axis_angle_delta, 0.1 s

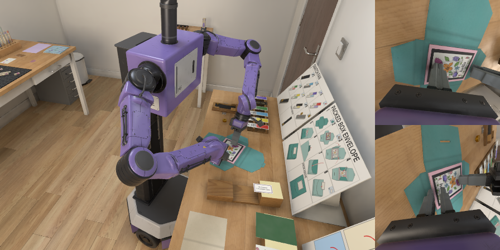R 348 -48 26, 5 66 -75, 8 74 66, 18. L 365 72 21, -4 -33 -94, -10 -94 34, 0. Base. Camera 541 -828 813, -34 71 -62, 89 45 3

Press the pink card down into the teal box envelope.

right position: 0.2 0.2 0.0; rotation: 0.99 -0.07 0.11 1.2; gripper: 1.6
left position: 0.1 0.0 0.0; rotation: -0.77 -0.61 -0.17 0.1; gripper: 0.5
